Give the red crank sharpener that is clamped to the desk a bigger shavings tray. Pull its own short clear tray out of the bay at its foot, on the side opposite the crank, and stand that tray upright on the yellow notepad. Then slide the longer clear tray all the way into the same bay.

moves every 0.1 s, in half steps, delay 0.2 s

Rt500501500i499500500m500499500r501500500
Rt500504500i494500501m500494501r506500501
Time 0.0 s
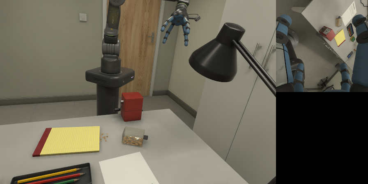C522 R547513479484585450414463464150t500414647i586500647m500586647r414500647e465467512

Rt500524506i480500505m500480505r520500505
Rt500531507i480500505m500480505r520500505
Rt500531505i480500504m500480504r520500504
Rt500527501i480500502m500480502r520500502
Rt500519499i480500501m500480501r520500501
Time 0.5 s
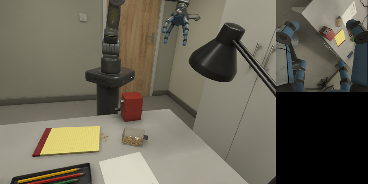C522 R547513479484585450414463464120t500435652i570500651m500570651r430500651e465467512

Rt500514498i480500500m500480500r520500500
Rt500511496i480500498m500480498r518500498
Rt500511495i481500497m500484498r513500498
Rt500508495i481500496m500488497r510500497
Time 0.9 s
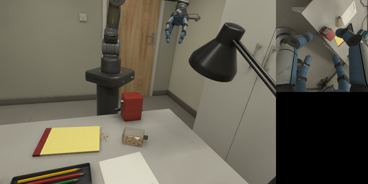C522 R547513479484585450414463464069t500463653i547500653m500547653r453500653e465467512

Ri482500495m500492497r507500497
Ri482500494m500494497r506500497
Ri483500492m500495497r505500497
Ri483500491m500497498
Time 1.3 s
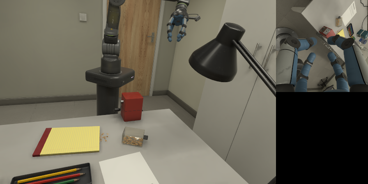C522 R547513479484585450414463464040t500474647i524500649m500530650r467500649e465467512

R497510495499506498500i484500490
R492526486498516497500i485500490
R485548472497530495500i486500488
R480568461495542493500i487500488
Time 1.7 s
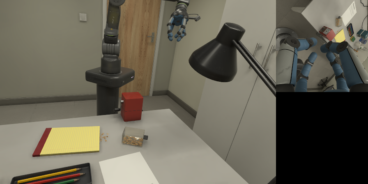C522 R547513479484585450414463465035t500474646i504500639m500526647r472500647e465467512

R474584452494550492500i488500487
R472590449491554491500i489500486
R472592449489556491500i491500487
R470592447487556492500i494500489
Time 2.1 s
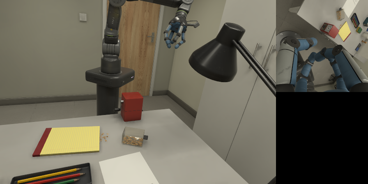C522 R543524473476584452407466487035t500474646i487500624m500526647r472500647e467468508

R470592447485554493500i497500491e525526463
R470592447485554493500i499500493e527528462
R473592448484554494500i499500493e529532458
R472592449482554495500i500500494e531538454
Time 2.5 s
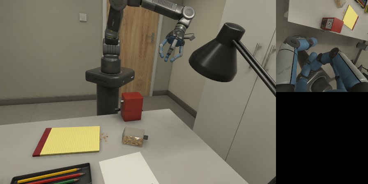C522 R538540464464582456407471521035t500475646i479500610m500526647r472500647e471472501

R472592449480554497500i500500494e531542454
R470592447478552496500i501500494e529548450
R472592446476552497500i501500494e524560440
R470592447476552497500i501500494e520568435
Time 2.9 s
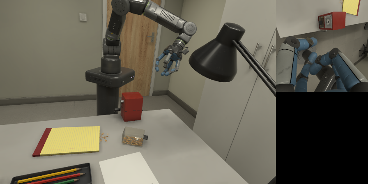C522 R532556455453579462419477554035t500475646i478500602m500526647r472500647e476479494

R472592449474550498500e516578432
R472590449473548500500
R476578456476540500500
R480562465480532499500
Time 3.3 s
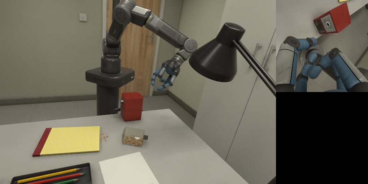C522 R527573446442575467440488579035t500475646i479500595m500526647r472500647e480490483

R487538478487520499500e506536477
R495520489
hold
hold
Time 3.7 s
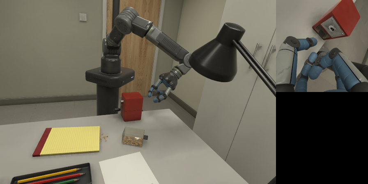C522 R523584439436571471459499591035t500475646i480500594m500526647r472500647e483500476

hold
Rr508500501
Rr514500496
Rr517500493
Rr517500492
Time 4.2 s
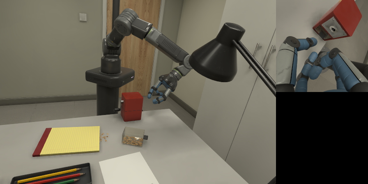C522 R523585438435571471460500591035t500475646i480500594m500526647r476500647e483501475

Rr516500491
Rr515500490
Rr514500489
Rr513500489
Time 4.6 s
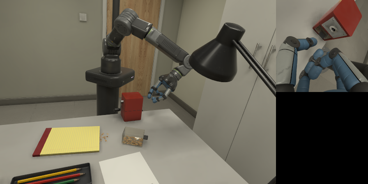C522 R523585438435571471460500591035t500475646i480500594m500526647r496500637e483501475

Rr511500491
hold
hold
R488524494500504503500
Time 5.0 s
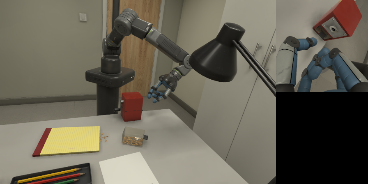C522 R523585438435571471460500591035t500475646i480500594m500526647r510500626e483501475

R475550486499508506500r502500498
R463568479497510507500e495550469
R458566478496510508500e487552468
R455550481
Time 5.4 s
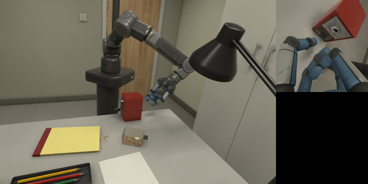C522 R520590437433569473462500593035t500475646i480500594m500526647r512500625e483504474

R459530483
R470514489
hold
hold
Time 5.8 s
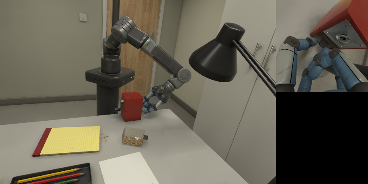C522 R513598434430567474466500594035t500475646i480500594m500526647r512500625e480510470

hold
hold
Rt500512500m500492501
hold
Rm500491500
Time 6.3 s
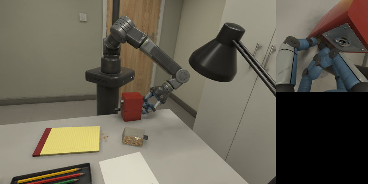C522 R512599433430567474466500594035t500475646i480500594m500525647r512500625e479510469

Rm500493499
Rt500505499m500491497
Rt500507498m500487496
Rt500511495m500486495
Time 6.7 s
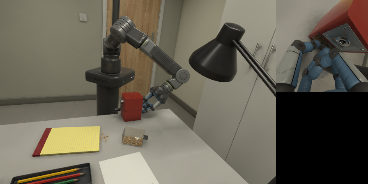C522 R512599433430567474466500594019t500484647i480500594m500519648r512500625e479510469

Rt500514492m500485494
Rt500513492m500483491
Rt500511493
hold
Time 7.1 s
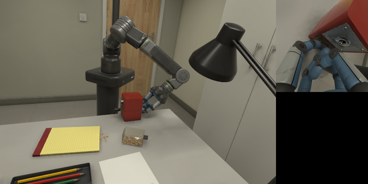C522 R512599433430567474466500594017t500485647i480500594m500518649r512500625e479510469

hold
R518500505
R537500511
R550500516
R551502518
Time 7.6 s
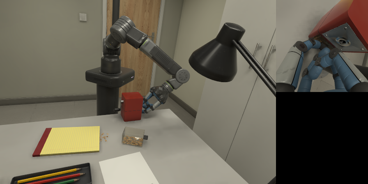C522 R512599433430567474466500594017t500485647i480500594m500517648r512500625e479510469

R546506517
R540508516500498500500
R527506510
hold
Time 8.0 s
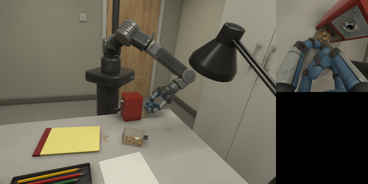C522 R521599436430567474466500594017t500485647i480500594m500517648r512500625e486514470

hold
R500502500
hold
hold
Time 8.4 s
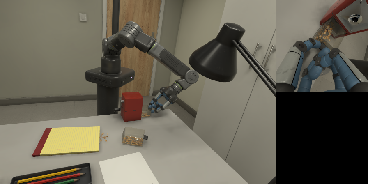C522 R524600438430567474465500594017t500485647i480500594m500517648r512500625e488516471

hold
Rt500488498m500508499
Rt500486501
Rt500486500
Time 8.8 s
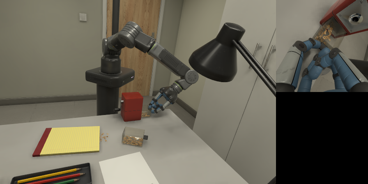C522 R524600438430567474465500594017t500484647i480500594m500517648r512500625e488516471

Rt500486499m500508499
Rt500486498m500509499
Rt500489498m500510500
Rt500497497m500512501
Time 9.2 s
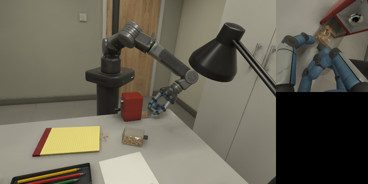C522 R524600438430567474465500594044t500466646i480500594m500526646r512500625e488516471

Rt500502498m500513501
Rm500511500
Rt500501500
Rt500499501
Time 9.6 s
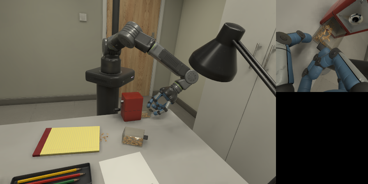C522 R524600438430567474465500594063t500461643i480500594m500540647r512500625e488516471

hold
Rt500498502
R500498500500500497500t500499500
R497492500505500489500t500499501
R493484497507502478500t500498501
R488478494511502468500t500496502
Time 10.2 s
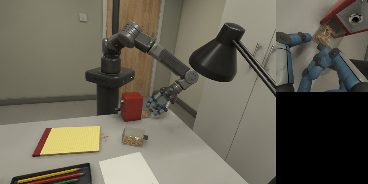C522 R524600438431567474465500594069t500459645i480500594m500545646r512500625e488515471

R481478491514502461500e415450494
R471484486514500464500
R462494485513500469500
R458502485510500476500t500499500
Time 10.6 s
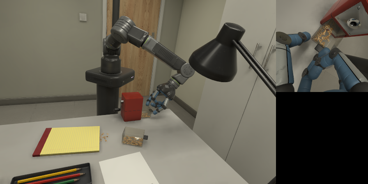C522 R523597437443579479466500594073t500456646i480500594m500545646r512500625e478509469

R462504488506500481500
R474504491504500488500
hold
hold
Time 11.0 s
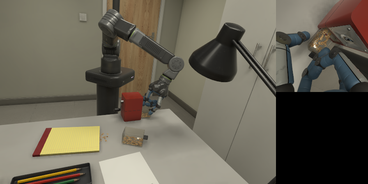C522 R516597435457589484466500594074t500455646i480500594m500545646r512500625e463504469

hold
Rt500508500m500495500
Rt500507501m500496501
Rt500507501m500496501
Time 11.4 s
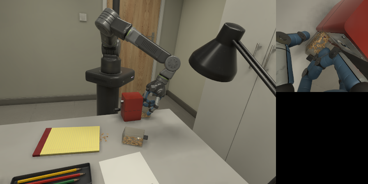C522 R515597434459590485466500594074t500455646i480500594m500545646r512500625e461503469

Rt500508500m500496501
Rt500509499m500495500
Rm500494500
Rt500503500m500494500
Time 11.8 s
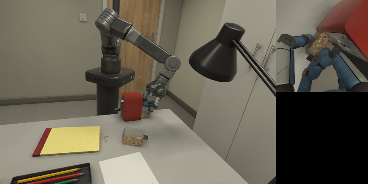C522 R515597434459590485466500594058t500466647i480500594m500539647r512500625e461504469

Rt500505499m501493499
Rt500507498
Rt500510497
Rt500511496
Rt500512496
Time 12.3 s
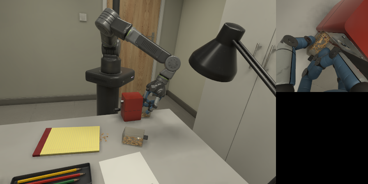C522 R515597434459590485466500594052t500470647i480500594m500537648r512500625e461504469

hold
R500498500502500499500
R503496498505502494500
R507492495509504489500
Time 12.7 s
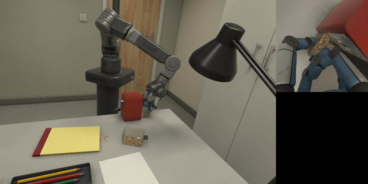C522 R515597434459590485466500594052t500472646i480500594m501539648r512500625e461504469

R516492499510504486500
R527488503508504487500
R536476509506502491500
R538460512
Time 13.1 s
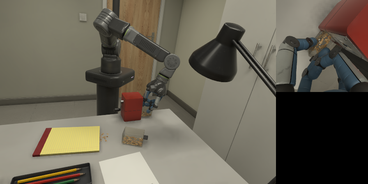C522 R517596434465593490467498594052t500474646i480500594m501541649r512500625e459504468

R530450508
R519452506
R510468503
R504484502
